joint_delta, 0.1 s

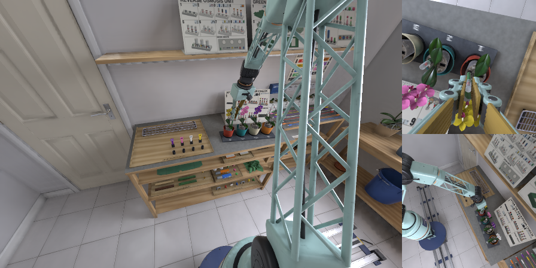R joints 19 35 100 6 36 -27, 817 -251 209, 17 1 -98, -5 100 0, 11. Torso joints 155. Camera 62 189 744, 74 -18 -65, -24 -97 0

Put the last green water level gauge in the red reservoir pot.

R500507505502488497496
